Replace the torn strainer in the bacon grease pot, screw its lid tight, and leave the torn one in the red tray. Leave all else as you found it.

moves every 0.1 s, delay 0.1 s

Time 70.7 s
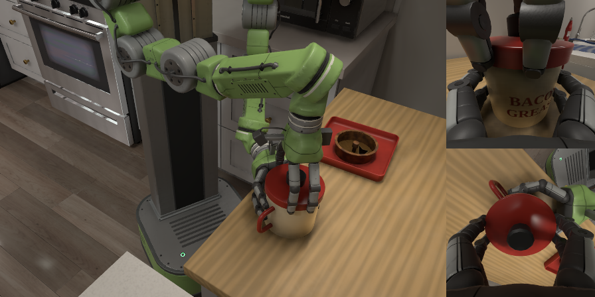C540 R540637387500600500502500600106t519439647i518561647m482561647r482438647e486597438 L540653388528505404404500472102t519560647i518442647m482442647r482560647e530646525

R501500501500551500500e501500499 L498500501500494500500
R501500501500551500500e501498499 L498500501500494500500
R500500501500551499500e500499499 L498500502500495500500
R500500501500551499500 L498499502500495500500
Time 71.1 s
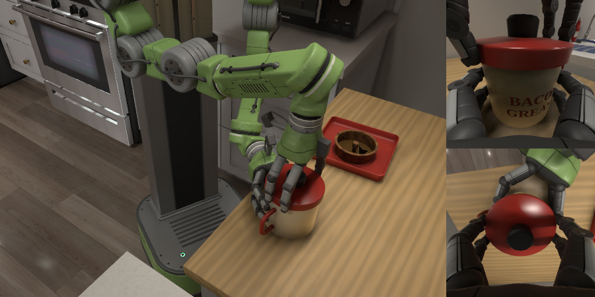C540 R540637387500600500572500570106t519439647i518560647m482561647r482438647e486597438 L540653388535505406406500465102t519560647i518442647m482442647r482559647e530646523

R500500501500552500500e501500499 L498499502500495500500
R500500500500552500500e500498499 L498500501500495500500
R500500500500552499500e500500499 L498500501500495500500
R499500500500552499500e499500499 L498499501500495500500
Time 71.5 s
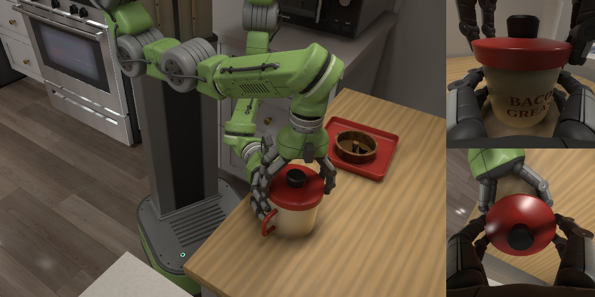C540 R540638388500600500600500499106t519439647i518560647m482561647r482438647e486597438 L540653388541505409409500459102t519560647i518442647m482442647r482560647e530646521

R499500500500551500500 L498499501500495500500
R499500500500551500500e501501499 L498500501500495500500
R499500500499552500500 L499500501500495500500
R499500501499549500500e501505499 L499500501500495500500
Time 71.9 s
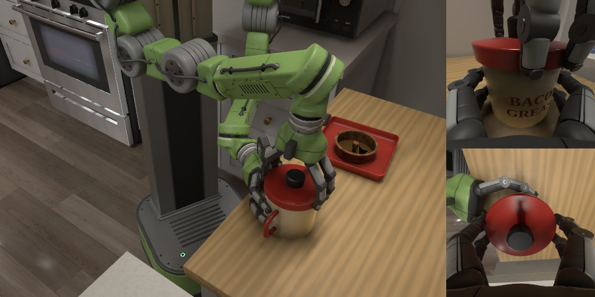C540 R540638387500600500570500429106t519439647i518560647m482561647r482438647e486597437 L540653388546504412411500453102t519560647i518442647m482442647r482560647e529646519

R500499501500544500500
R500499500500537500500 L500500501501498500500
R500500501499531500500
R499500501499528500500
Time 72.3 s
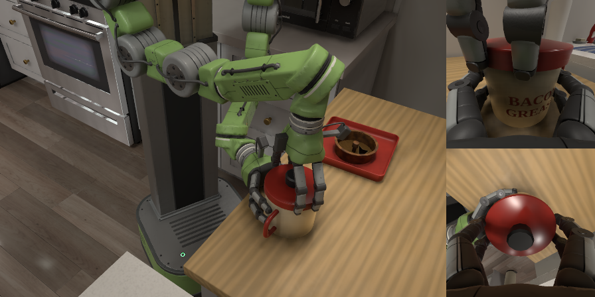C540 R540638387499600500520500402106t518439647i518560647m482561647r482438647e487599437 L540653388547505412412500453102t519560647i518442647m482442647r482560647e529646518

R499499501500524500500
R499499501500520500500
R500499501499518500500
R500499501499515500500 L500500500
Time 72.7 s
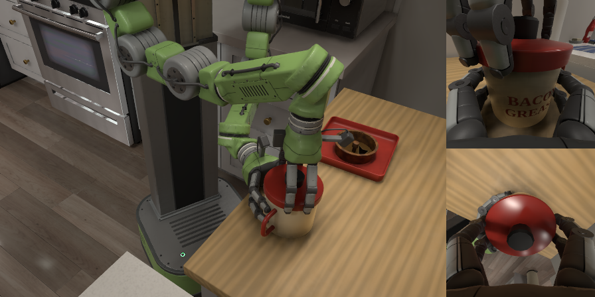C540 R540638387500600500494500400106t518439647i518560647m482561647r482438647e487601437 L539653389544505410410500456102t519560647i518442648m482442647r482559646e529646520

R500499501500512500500
R500499500500511500500
hold
hold
R499499501499508500500t501519502i500470501m500469501r500530502 L501500500500492500500t500482501i501530500m501531500r501470501
